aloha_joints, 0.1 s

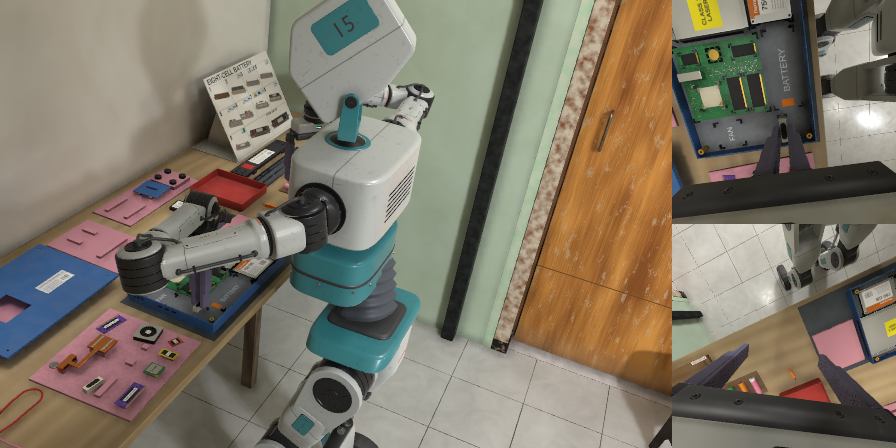R joints 96 88 -86 133 -83 97 -102, 304 -355 175, 0 0 -100, 55 83 0, 128. L joints 79 52 -95 131 -104 84 -11, 319 181 52, -1 -1 -100, -100 2 1, 13. Torso joints 365. Base. Camera -409 1313 1094, 29 -81 -51, -91 -40 12
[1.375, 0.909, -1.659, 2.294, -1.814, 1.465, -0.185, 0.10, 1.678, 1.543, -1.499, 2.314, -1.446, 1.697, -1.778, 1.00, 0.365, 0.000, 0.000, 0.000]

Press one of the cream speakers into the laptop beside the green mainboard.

[1.374, 0.914, -1.659, 2.297, -1.816, 1.464, -0.184, 0.00, 1.678, 1.543, -1.499, 2.315, -1.446, 1.697, -1.778, 1.00, 0.365, 0.000, 0.000, 0.000]
